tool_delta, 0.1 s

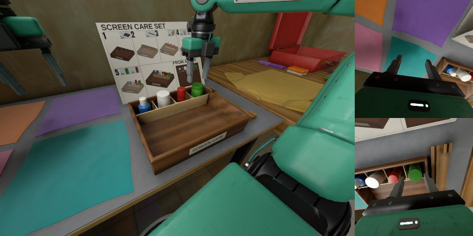R 73 164 424, 0 100 0, 88 0 47, 55. L -316 119 263, 0 100 -1, 79 1 61, 66. Base. Head -36 40. Camera 279, 0 65 76, 100 0 0

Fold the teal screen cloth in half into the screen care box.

R500500500 L501497500 B499499500
